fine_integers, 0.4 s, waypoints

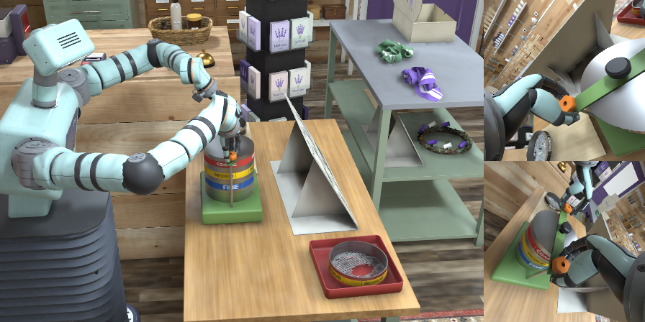R 554 -70 1006, 0 -2 -100, 38 93 -2, 35, tips 12 16 104, 18 64 105, 3 63 106. L 555 128 1005, 0 -1 -100, -99 -16 0, 35, tips 13 -16 105, 17 -63 106, 4 -63 105. Base. Camera 487 -1530 1847, 6 86 -51, 100 -7 -1
55441,-6987,100584,5998,30811,-284,3516,1178,1564,10440,1822,6359,10549,309,6321,10561,55533,12819,100493,23835,-20338,38,3460,1344,-1561,10466,1739,-6287,10560,370,-6276,10484,0,0,0

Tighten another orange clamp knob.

55528,-6967,100521,-3870,31236,2,1314,1348,2296,10294,1729,5758,10420,346,5814,10429,55660,12864,100637,28988,-12133,-41,1385,1350,-2470,10329,1759,-5563,10434,370,-5952,10469,3,2,-3
